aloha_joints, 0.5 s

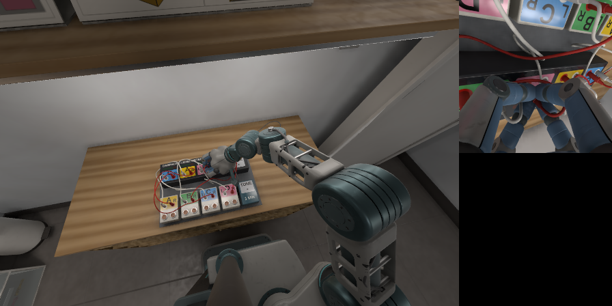R joints -22 -82 37 90 -33 27 -20, -75 516 93, -55 19 -81, -67 48 56, 5, tips 0 -11 155, 10 0 157, 0 13 158, -13 0 157. Torso joints 522. Base. Head 78 60. Camera -46 228 697, 10 49 -87, 98 -21 0
[-0.388, -1.433, 0.646, 1.570, -0.579, 0.475, -0.357, 0.03, 0.000, -0.011, 0.155, 0.010, 0.000, 0.157, 0.000, 0.013, 0.158, -0.013, 0.000, 0.157, 0.522, 0.000, 0.000, 0.000, 1.363, 1.048]

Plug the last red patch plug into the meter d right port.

[-0.390, -1.434, 0.679, 1.573, -0.569, 0.446, -0.375, 0.00, 0.000, 0.016, 0.136, -0.032, 0.000, 0.120, 0.000, -0.030, 0.120, 0.030, 0.000, 0.120, 0.522, 0.000, 0.000, 0.000, 1.362, 1.048]
